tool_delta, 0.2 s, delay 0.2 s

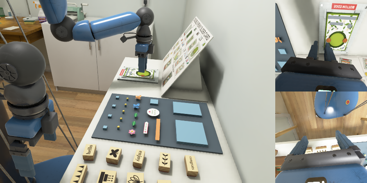R -214 357 304, -9 100 0, 6 0 100, 94. L 37 356 802, 1 100 0, 28 0 96, 25. Base. Camera 1226, 2 52 86, 100 -4 0

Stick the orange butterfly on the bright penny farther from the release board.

R500500500 L495462471500500536509 B500500500
